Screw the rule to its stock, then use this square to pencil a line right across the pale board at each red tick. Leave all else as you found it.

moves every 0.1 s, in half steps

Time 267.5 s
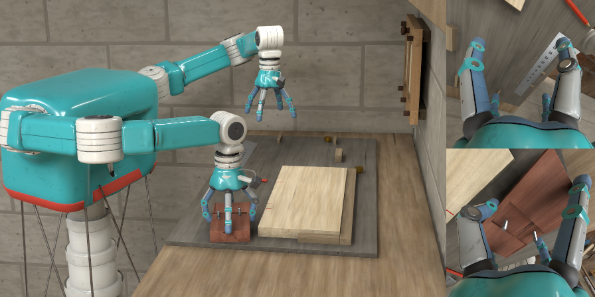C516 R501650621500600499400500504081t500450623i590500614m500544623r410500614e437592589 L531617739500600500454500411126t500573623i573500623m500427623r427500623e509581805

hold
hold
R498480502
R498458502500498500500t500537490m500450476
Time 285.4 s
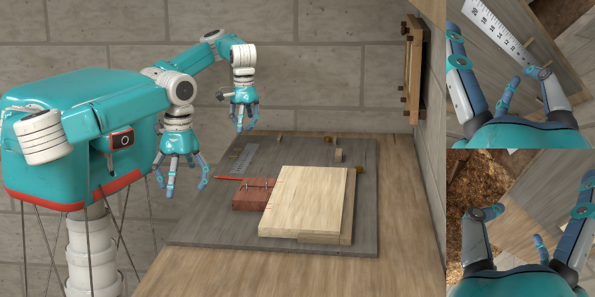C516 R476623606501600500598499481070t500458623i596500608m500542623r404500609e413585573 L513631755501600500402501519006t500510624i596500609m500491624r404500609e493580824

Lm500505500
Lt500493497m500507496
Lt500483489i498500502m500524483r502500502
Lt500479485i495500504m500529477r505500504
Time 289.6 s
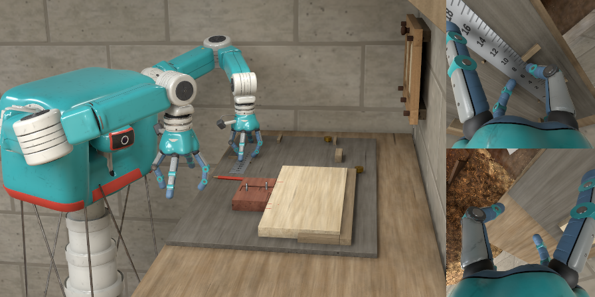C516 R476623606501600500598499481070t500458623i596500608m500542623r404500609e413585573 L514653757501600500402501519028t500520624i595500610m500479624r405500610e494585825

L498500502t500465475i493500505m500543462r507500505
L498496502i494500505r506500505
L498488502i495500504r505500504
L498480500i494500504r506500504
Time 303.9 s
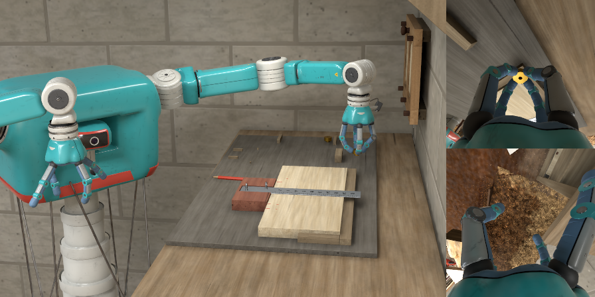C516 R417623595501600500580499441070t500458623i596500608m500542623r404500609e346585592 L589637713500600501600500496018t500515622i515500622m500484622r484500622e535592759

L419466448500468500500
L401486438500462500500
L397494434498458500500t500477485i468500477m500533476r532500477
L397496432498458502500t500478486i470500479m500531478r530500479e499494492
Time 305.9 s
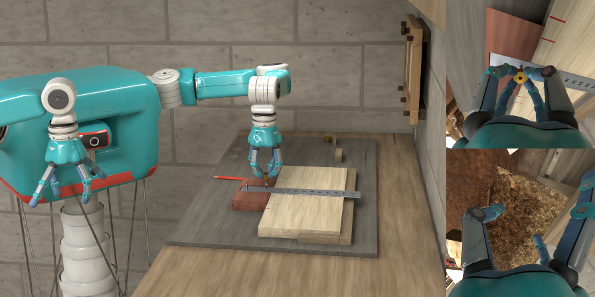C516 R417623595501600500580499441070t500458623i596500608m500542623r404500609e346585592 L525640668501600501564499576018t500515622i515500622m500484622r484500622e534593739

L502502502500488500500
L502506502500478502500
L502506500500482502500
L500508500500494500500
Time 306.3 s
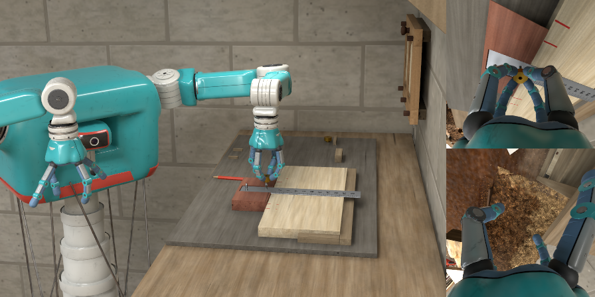C516 R417623595501600500580500441070t500458623i596500608m500542623r404500609e346585592 L525641668500600501555500583018t500515622i515500622m500484622r484500622e534594739

L498508502
L498508502
L500508502
L500508502
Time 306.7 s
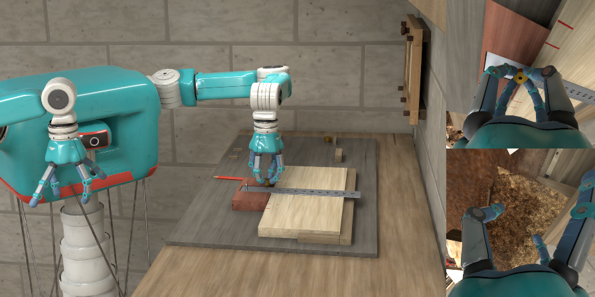C516 R417623595501600500580499441070t500458623i596500608m500542623r404500609e346585592 L525644668500600501556499583018t500515622i515500622m500484622r484500622e534595739

L498508502
L498508502
hold
Lt500477484i468501477m500533476r532501477
Lt500474482i465501473m500536472r535501473
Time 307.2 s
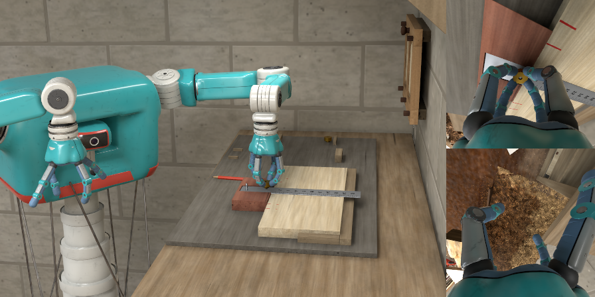C516 R417623595501600500580499441070t500458623i596500608m500542623r404500609e346585592 L525645668500600500556500583017t500514622i515500622m500484622r484500622e534596739

Lt500472479i463500468m500538467r537500468
L500498502
hold
hold
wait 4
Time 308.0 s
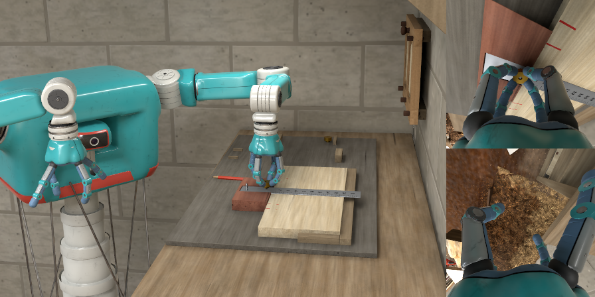C516 R417623595501600500580499441070t500458623i596500608m500542623r404500609e346585592 L525645668500600501556500583017t500514622i515500622m500484622r484500622e534596739

hold
L500498502500514500500
L500500500500532500500t500474481i465501472m500536471r535501472
L500502500500566500500t500475482i467501474m500535473r534501474
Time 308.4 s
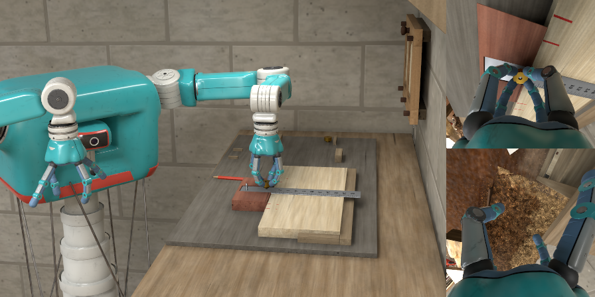C516 R417623595501600500580499441070t500458623i596500608m500542623r404500609e346585592 L525645668500600501569500572017t500514622i515500622m500484622r484500622e534596739

L500500500500596500500t500476484i468501476m500534475r532501476
L500500502500610500500t500477484i469501477m500533476r532501477
L498500502498612500500t500478485i469501478m500532477r531501478
L498500502498614500500i470501479r531501479
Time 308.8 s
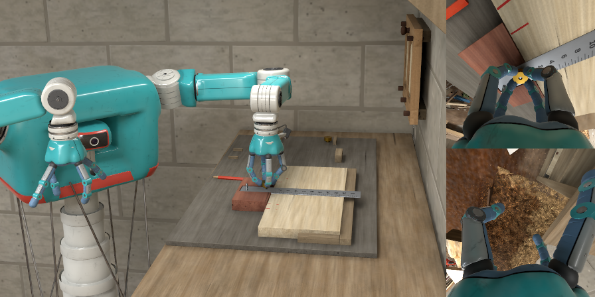C516 R417623595501600500580500441070t500458623i596500608m500542623r404500609e346585592 L525645668500600500600500500017t500515622i515500622m500484622r484500622e534597739

L498500502500614500500t500478486i470501479m500531478r530501479
L498500502500614500500i470501479r530501479
L498500502500616500500i471501480r530501479
L498500502500616500500i471501480r530501479
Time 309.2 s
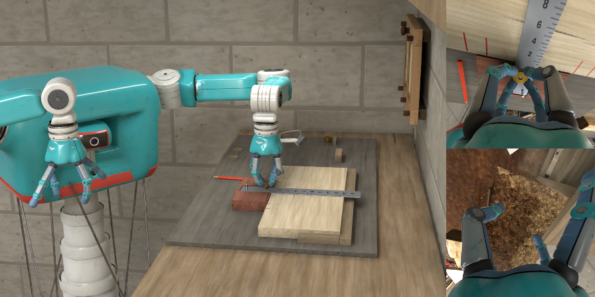C516 R417623595501600500580500441070t500458623i596500608m500542623r404500609e346585592 L525645668500600501565501424018t500515622i515500622m500484622r484500622e534597739

L498500502500614500500
L499500504500614500500t500479486i471501480m500530479r529501480
L501500504500614500500
L501500504500614500500i472501481r529501480e500496502
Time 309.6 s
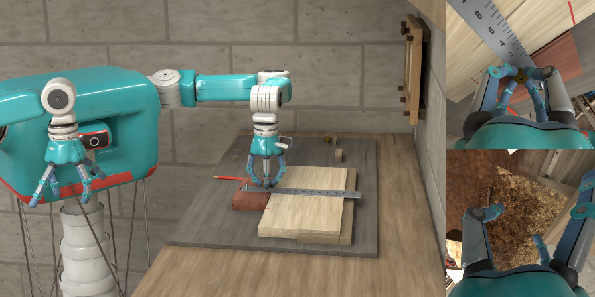C516 R417623595501600500580499441070t500458623i596500608m500542623r404500609e346585592 L525645668500600501486501401018t500515622i515500622m500484622r484500622e534598739

L501500504500614500500
L501500504500614500500
L500500502500614500500
L500500502500614500500
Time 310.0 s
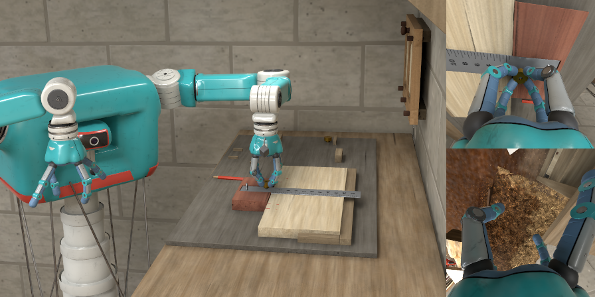C516 R417623595501600500580499441070t500458623i596500608m500542623r404500609e346585592 L525645668500600501417501444018t500515622i515500622m500484622r484500622e534598739

L500500502498614500500
L502500502498614500500
L502500502500614500500
L502500502500614500500
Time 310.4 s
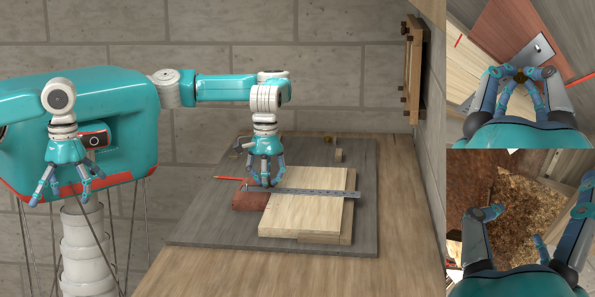C516 R417623595501600500580499441070t500458623i596500608m500542623r404500609e346585592 L525645668500600501403500526018t500515622i515500622m500484622r484500622e534598739

L502500502500616500500t500478486i471501480r530501480
L502500502500614500500
L502500500500614500500
L502500500498614500500
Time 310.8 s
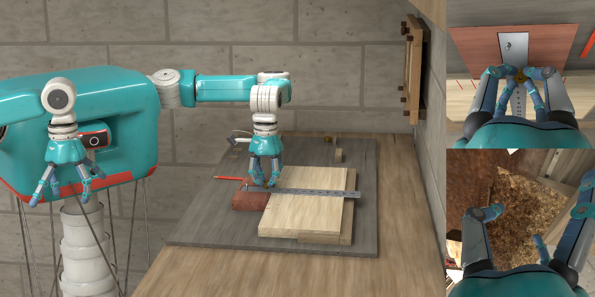C516 R417623595501600500580499441070t500458623i596500608m500542623r404500609e346585592 L525645669500600501456499590018t500515622i515500622m500484622r484500622e534599739

L502500500498606500500i471501481r529501480
L502500500500568500500
hold
Li471501481m500530480r529501481
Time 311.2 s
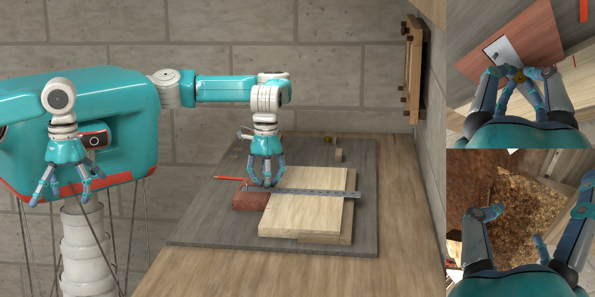C516 R417623595501600500580499441070t500458623i596500608m500542623r404500609e346585592 L525645669500600501495499600018t500515622i515500622m500484622r484500622e534599739

Lt500479487i471501481r529501481
L500498500500500500500i471501481r529501481
Li471501481r528501481
Lt500479486i471501480r529501480
Li471501480m500529480r529501480
Li471501480r529501480
Li471501480r528501480
Li471501480r528501480
Li471501480r528501480
Lt500480487i472501482m500528481r527501482
Lt500490495i486501493m500515493r514501493
L500500500500496500500t500501500i499500500m500500501r500500501
L500500500498488498500t500502500i501500500m500499500r499500500
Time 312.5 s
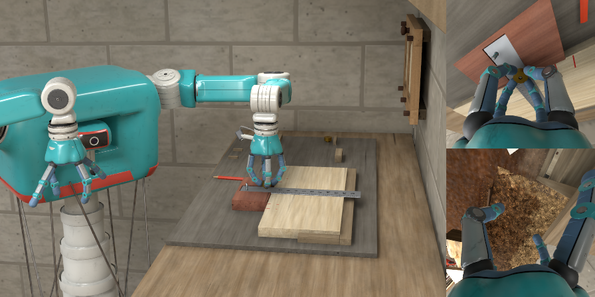C516 R417623595501600500580499441070t500458623i596500608m500542623r404500609e346585592 L525645668500600501493499600021t500517622i517500623m500483623r483500623e534599739

L500500502500480498500t500502500i502500500m500497500r498500500
L500500502500452500500t500503499i503500499m500497499r497500499
L498500500500414500500
L498498500500392500500
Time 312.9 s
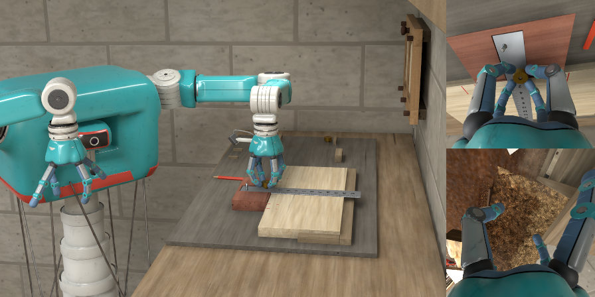C516 R417623595501600500580500441070t500458623i596500608m500542623r404500609e346585592 L525646668500600501448499585027t500520622i520500622m500480622r480500622e534599739

L498496502500386500500t500501500i502500500m500499500
L500496502500386500500t500502501i502500501m500498501r498500501
L500496502500384500500i502500501r498500501
L498498500500384500500t500502501i502500501m500498501r498500501
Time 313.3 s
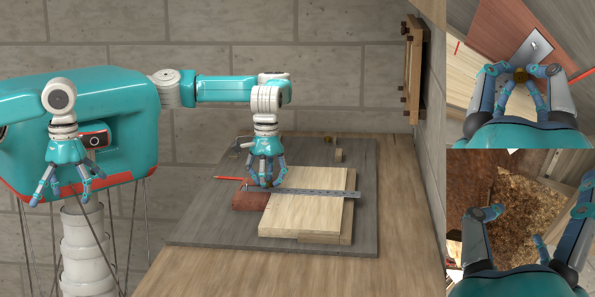C516 R417623595501600500580499441070t500458623i596500608m500542623r404500609e346585592 L525645668500600501401500517030t500522622i522500623m500478623r478500623e534599739

L498498500500384500500
L498498502500384500500
L498496502500386500500r499500500
L500496502500386500500
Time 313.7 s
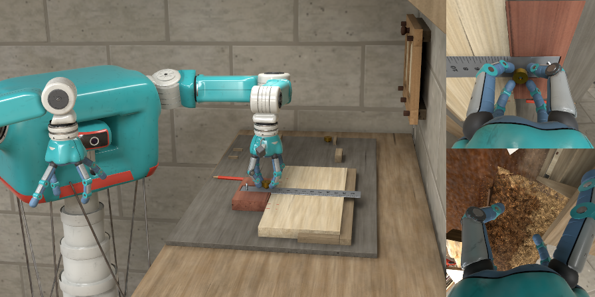C516 R417623595501600500580499441070t500458623i596500608m500542623r404500609e346585592 L525645668499600501423500436031t500522623i523500623m500477623r477500623e534600739

L500496500500386498500
L498498502500384498500
L498498502500386500500
L500498502500386500500
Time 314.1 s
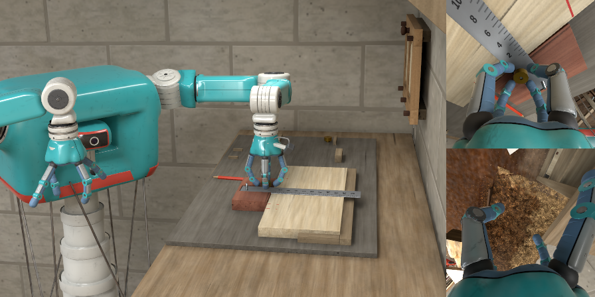C516 R417623595501600500580499441070t500458623i596500608m500542623r404500609e346585592 L525645669500600500498500400031t500522623i523500623m500477623r477500623e534600739

L498496500500384500500e500492500
L498496500500384500500
L498496502500384500500
L498498502500386500500
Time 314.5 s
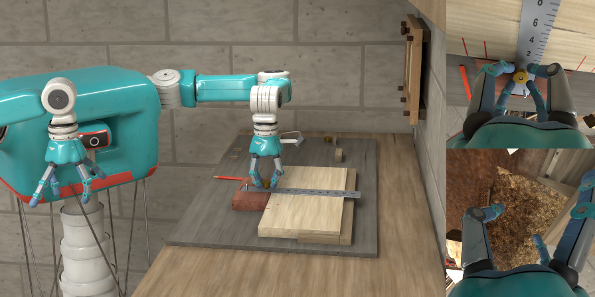C516 R417623595501600500580500441070t500458623i596500608m500542623r404500609e346585592 L525645669500600500575500434031t500522623i523500623m500477623r477500623e534598739

L498498500500386500500
L498496500500386500500
L500496502500384500500
L500496502500386500500
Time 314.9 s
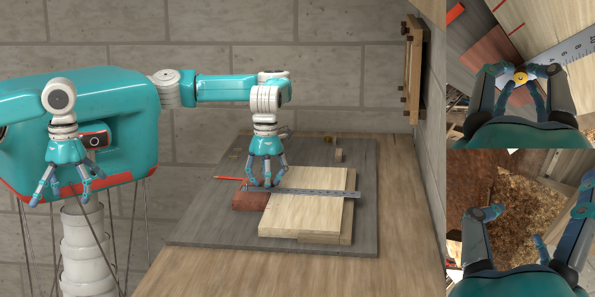C516 R417623595501600500580499441070t500458623i596500608m500542623r404500609e346585592 L525645668500600500599500514031t500522623i523500623m500477623r477500623e534598739

L498498502500384500500
L498498500500384500500
L498498500500386500500
L500496502500416500500
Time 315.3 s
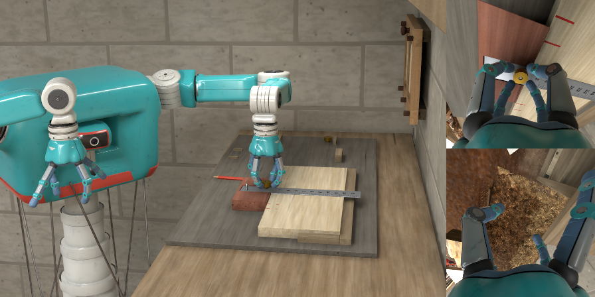C516 R417623595501600500580499441070t500458623i596500608m500542623r404500609e346585592 L525645668500600500556499583031t500522623i523500623m500477623r477500623e534598739

L500496502500460500500
hold
hold
L498498500500504500500t500496500i495500500m500504500r504500500
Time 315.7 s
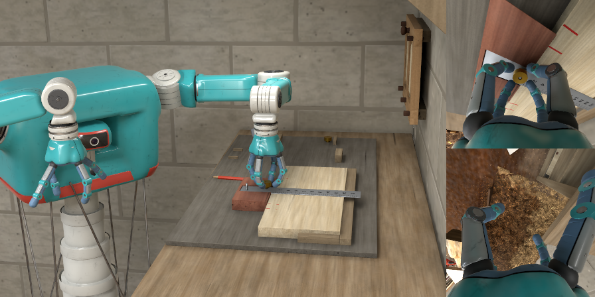C516 R417623595501600500580499441070t500458623i596500608m500542623r404500609e346585592 L525645668500600500549499587031t500522623i523500623m500478623r477500623e534598739

hold
L498498502500506500500t500496500i495500500m500505500r504500500
L498496502500510500500t500496500i495500500m500505500r505500500
L500496502500520500500t500496500m500504500
